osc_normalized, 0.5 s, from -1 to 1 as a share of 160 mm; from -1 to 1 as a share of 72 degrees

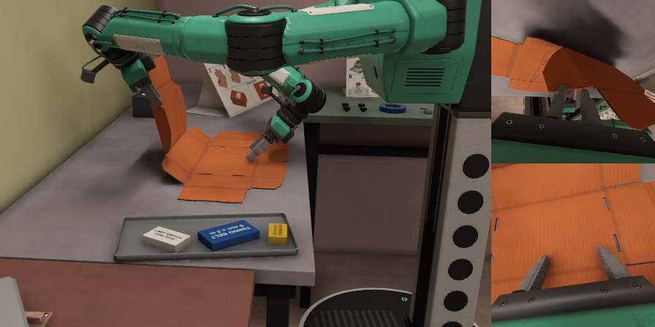R 426 -35 18, 67 -8 -74, -11 -99 0, 80. L 660 112 192, -39 -45 -80, 31 -88 35, 24. Base. Camera 458 1380 465, -1 -95 -32, -100 1 1

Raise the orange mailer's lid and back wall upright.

[0.000, 0.000, 0.000, 0.000, 0.000, 0.000, -0.45, 0.145, -0.088, -0.039, -0.120, 0.061, 0.011, 1.00, 0.000, 0.000, 0.000]
